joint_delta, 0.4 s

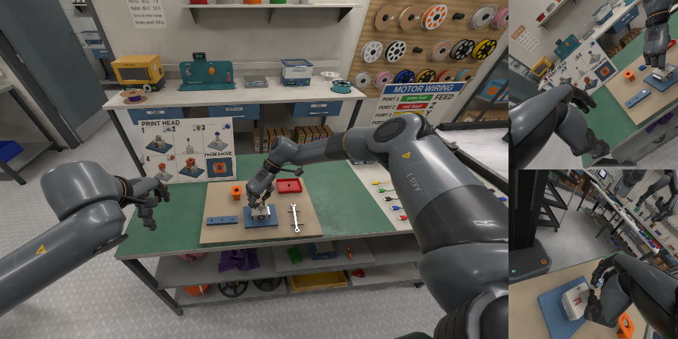R joints 87 47 -125 64 -11 61 60, 574 -140 104, 1 0 -100, -39 92 0, 9, tips 18 29 108, 25 64 109, 6 44 75, -13 40 66. L joints 26 63 -30 142 42 -87 57, 482 157 263, 0 0 -100, -99 15 0, 69, tips 17 -4 124, 27 -89 125, 6 -90 125, -13 -40 66. Torso joints 757. Camera 132 -19 668, 73 -17 -66, -22 -98 0

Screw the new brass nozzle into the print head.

R499503501505502491507493t500505500i500495500m500500500r500500500 L501500499500500499501499t500501500i500500500m500500500r500500500
